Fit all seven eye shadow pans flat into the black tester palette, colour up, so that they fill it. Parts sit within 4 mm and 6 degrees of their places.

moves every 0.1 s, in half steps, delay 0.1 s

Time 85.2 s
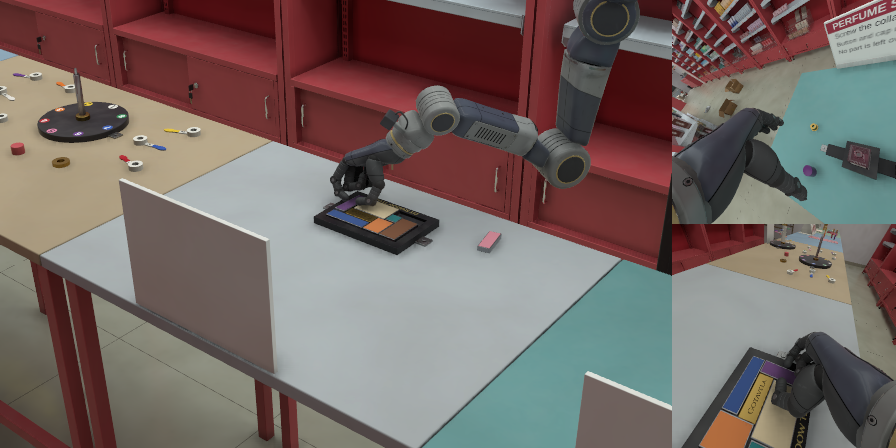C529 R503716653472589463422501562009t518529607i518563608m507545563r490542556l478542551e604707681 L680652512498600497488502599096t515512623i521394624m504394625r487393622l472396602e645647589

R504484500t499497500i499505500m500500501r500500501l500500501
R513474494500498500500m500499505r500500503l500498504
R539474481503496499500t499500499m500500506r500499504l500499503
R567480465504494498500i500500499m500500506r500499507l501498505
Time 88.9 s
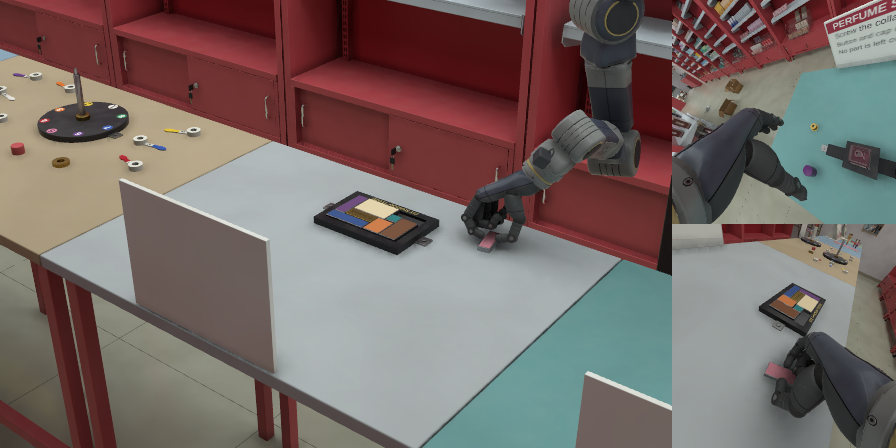C529 R563718621483593468412500548009t518529607i518563608m507544573r490540565l479539558e631707685 L680653511498600498488502599096t515512623i521394624m504394625r487393622l472396602e645647589

R501490503t500505498m500500497r500500497l501500497
R498474503500498500500m500500497r500500497l501500498
R489464507500486500500m500500497r500500497l500500498
R473460519500466500500m500500497r500500497l500500498
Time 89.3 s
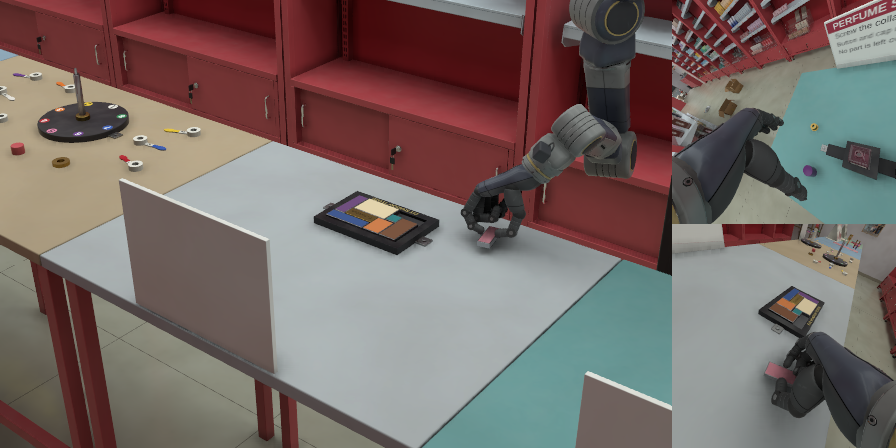C529 R562715621484593468411500546009t518529607i518563608m507544569r490540561l479539555e629707685 L680653511498600498488502599096t515512623i521394624m504394625r487393622l472396602e645647589

R459468527500450500500
R451484531500442500500m500500497r500501497l500501498
R446496533500438500500
R444498532497436501500m500500497l500501498
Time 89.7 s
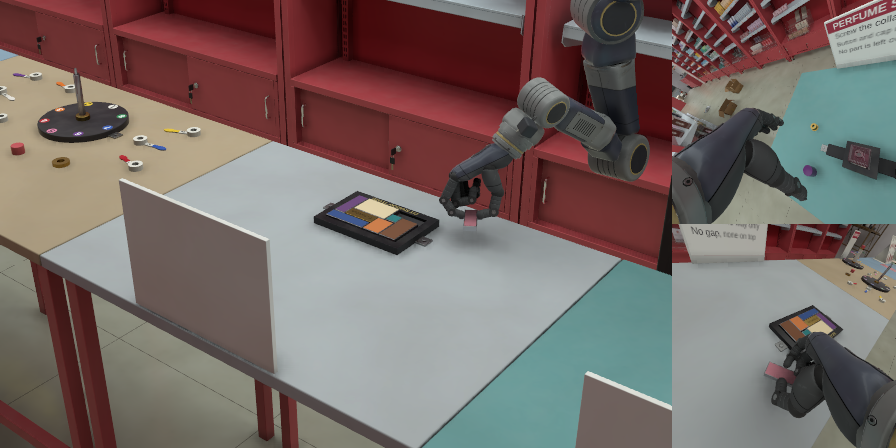C529 R553710627497594465400501510009t518529607i518563608m507544565r490540558l479540553e633706683 L680652512498600498488502599096t515512623i521394624m504394625r487393622l472396602e645647589

R444498532497434501500
R447498531499434502500m500501499r500501499l500501499
R448498529499434502500
R448498529497436501500
